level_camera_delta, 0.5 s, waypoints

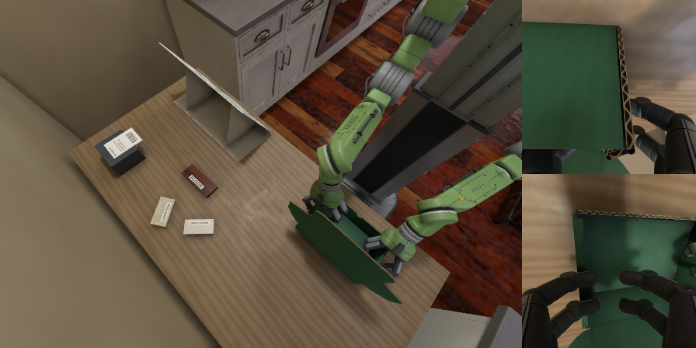R 217 743 197, 11 95 -28, 73 -27 -62, 23, tips 18 -19 131, 18 19 131, -18 19 130, -18 -19 131. L 364 788 42, -45 75 -48, 72 -1 -70, 5, tips 19 11 128, 18 -10 126, -18 -10 128, -18 11 130. Base. Camera 1625, 2 91 41, 100 -2 0

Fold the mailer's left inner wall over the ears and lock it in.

R502509503499500499511t500490506i500500500m500500500r500500500 L497522495492501503495t500498499i500505499m500505498r500493494 B500500500
